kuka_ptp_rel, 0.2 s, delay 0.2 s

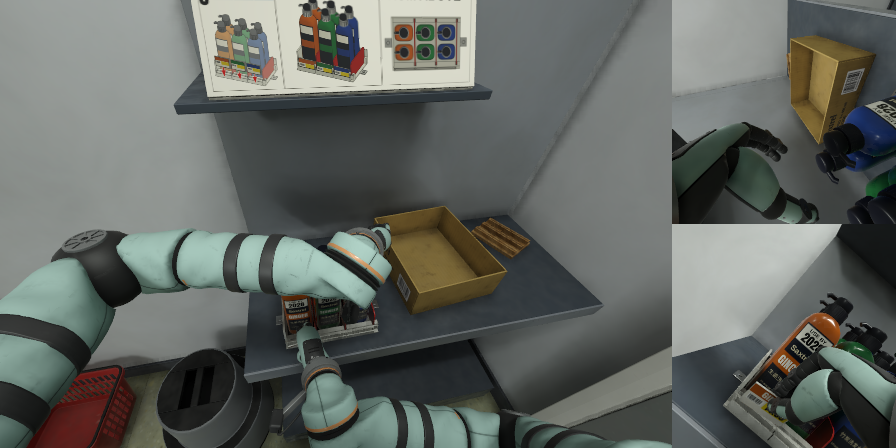R joints 18 19 -65 120 -9 -97 102, 364 -2 887, 45 13 -88, 89 -1 46, 0, tips 12 32 104, 17 42 105, 3 44 105. L joints 86 16 -73 108 52 -100 50, 448 -130 1085, 76 22 -61, -29 96 -2, 63, tips 13 -2 105, 17 -78 105, 3 -77 105. Torso joints 302. Base. Head -11 38. Camera 113 -18 1438, 73 -15 -67, -19 -98 1

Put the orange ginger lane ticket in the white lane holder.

R: PTP_REL {A1 -0.89, A2 -1.40, A3 0.52, A4 -2.22, A5 -2.59, A6 0.26, A7 2.87}
R: GRIP(0.2)
L: PTP_REL {A1 0.01, A2 -0.04, A3 -0.01, A4 -0.05, A5 0.00, A6 0.00, A7 -0.01}
L: GRIP(63.4)
